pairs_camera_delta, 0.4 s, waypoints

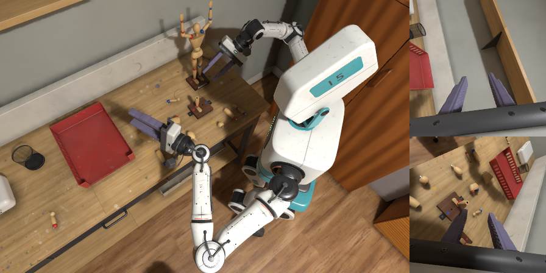R 24 -279 1070, -67 55 50, -74 -51 -44, 50. L -238 -63 804, -87 -48 10, 17 -50 -85, 50. Base. Camera 1040, 2 -47 -88

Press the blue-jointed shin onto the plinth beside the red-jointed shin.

R: position x=+0 y=+0 z=+0 rotation rx=-0.2 ry=+0.1 rz=+0.1 | L: position x=+20 y=+6 z=+93 rotation rx=-27.4 ry=+4.3 rz=-4.8 grip=-1 | base forward=+0 left=+0 turn_left=+0.0
